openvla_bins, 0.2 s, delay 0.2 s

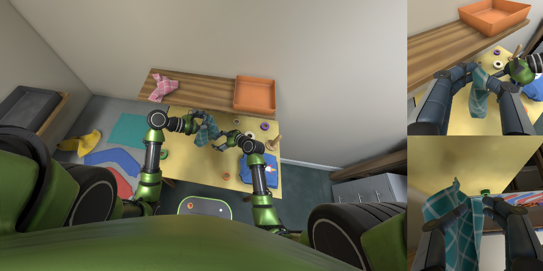R 66 38 855, -73 20 65, -16 88 -45, 26, tips 0 -22 145, 12 21 147, -12 21 147. L 10 -84 719, 62 -34 71, 65 73 -21, 0, tips 0 3 141, 12 -4 144, -12 -5 145. Base. Camera 957, 0 -46 -89

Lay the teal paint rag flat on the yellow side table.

119 128 130 128 126 127 53 128 128 128 128 128 128 128 128 128 128 128 128 128 128 128 0 128 128 128 128 128 128 128 128 128 128 128 128
